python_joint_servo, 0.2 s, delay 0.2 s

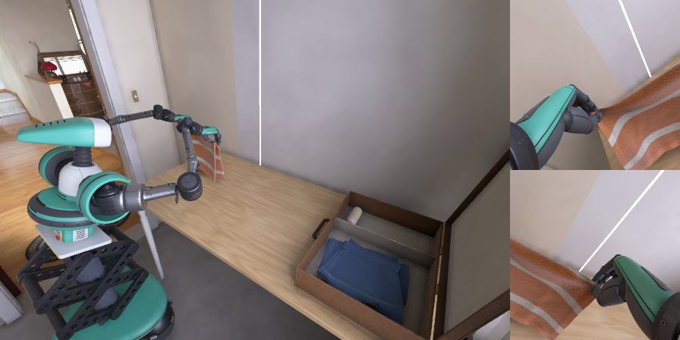R joints 106 43 -59 99 43 -87 56, 687 -187 250, 35 -1 -94, 92 -19 35, 1, tips 14 43 122, 15 61 126, 3 58 125, -13 52 122, -27 53 109. L joints 132 31 -94 82 68 -57 52, 730 53 249, 33 -12 -94, -93 16 -34, 0, tips 20 -48 121, 16 -62 126, 4 -53 124, -12 -51 122, -28 -53 110. Torso joints 99. Base. Camera -156 -1104 785, 69 52 -50, 60 -80 -1
right.servo_j([1.857, 0.748, -1.029, 1.732, 0.744, -1.522, 0.984])
right.gripper.move(0.001)
right.move_thumb(0.014, 0.043, 0.122)
right.move_index(0.015, 0.061, 0.126)
right.move_middle(0.003, 0.058, 0.125)
right.move_ring(-0.013, 0.052, 0.122)
right.move_little(-0.027, 0.053, 0.109)
left.servo_j([2.296, 0.536, -1.640, 1.432, 1.194, -0.987, 0.912])
left.gripper.move(0.000)
left.move_thumb(0.020, -0.048, 0.121)
left.move_index(0.016, -0.062, 0.126)
left.move_middle(0.004, -0.053, 0.124)
left.move_ring(-0.012, -0.051, 0.122)
left.move_little(-0.028, -0.053, 0.110)
torso.move(0.099)
base.move(0.000, 0.000, 0.000)

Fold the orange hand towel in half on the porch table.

right.servo_j([1.867, 0.700, -1.052, 1.614, 0.644, -1.446, 0.979])
right.gripper.move(0.000)
right.move_thumb(0.019, 0.071, 0.107)
right.move_index(0.019, 0.037, 0.117)
right.move_middle(0.004, 0.048, 0.121)
right.move_ring(-0.013, 0.051, 0.122)
left.servo_j([2.251, 0.423, -1.629, 1.220, 1.183, -0.862, 0.813])
left.move_thumb(0.020, -0.072, 0.108)
left.move_index(0.020, -0.038, 0.117)
left.move_middle(0.004, -0.047, 0.121)
left.move_ring(-0.012, -0.050, 0.122)
